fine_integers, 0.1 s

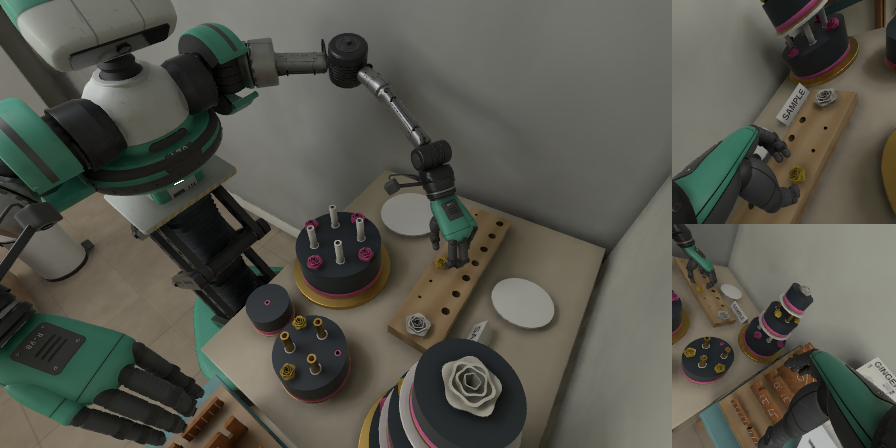R 519 -294 314, 1 0 -100, 91 41 1, 96, tips 15 -12 123, 21 106 124, 4 106 125, -13 107 122, -28 104 102. L 643 237 76, 0 0 -100, -88 48 0, 40, tips 15 -19 125, 24 -74 126, 6 -74 126, -10 -40 66, -22 -39 59. Base. Camera 796 -237 678, -49 50 -71, 78 62 -11
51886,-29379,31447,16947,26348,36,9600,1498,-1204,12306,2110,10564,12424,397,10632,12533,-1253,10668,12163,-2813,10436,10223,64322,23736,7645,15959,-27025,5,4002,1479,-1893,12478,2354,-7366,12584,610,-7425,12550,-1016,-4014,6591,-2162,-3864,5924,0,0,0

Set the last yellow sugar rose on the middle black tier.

51900,-29408,31434,16948,26351,34,9600,1492,-1200,12307,2113,10562,12425,393,10631,12533,-1256,10666,12164,-2815,10434,10224,64409,23658,5603,16001,-27089,-11,2905,1479,-2493,12478,2354,-6666,12584,612,-7007,12550,-1020,-4004,6589,-2099,-3877,5875,5,-11,-2
